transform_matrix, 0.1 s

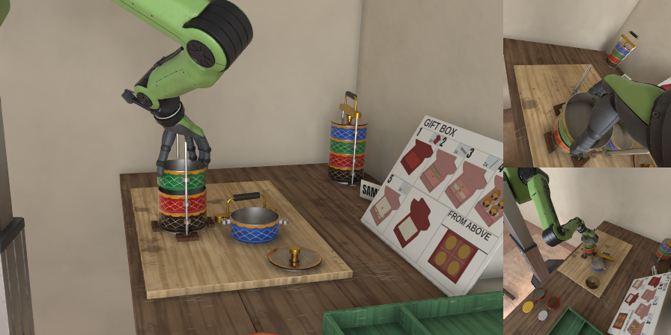R 283 -367 957, 4 9 -100, 77 -63 -2, 96, tips 15 -14 121, 22 106 124, 3 103 127, -14 101 123. Base. Camera -971 -454 1322, 96 -6 -28, -6 -100 2
matrix: 0.633 0.773 0.040 0.283 0.769 -0.634 0.085 -0.367 0.092 -0.023 -0.996 0.957; gripper: 0.096; thumb: 0.015 -0.014 0.121; index: 0.022 0.106 0.124; middle: 0.003 0.103 0.127; ring: -0.014 0.101 0.123
base: 0.000 0.000 0.000

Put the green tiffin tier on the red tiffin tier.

matrix: 0.632 0.773 0.044 0.283 0.769 -0.634 0.084 -0.367 0.093 -0.019 -0.995 0.945; gripper: 0.089; thumb: 0.011 0.001 0.125; index: 0.021 0.102 0.125; middle: 0.004 0.092 0.128; ring: -0.012 0.090 0.124
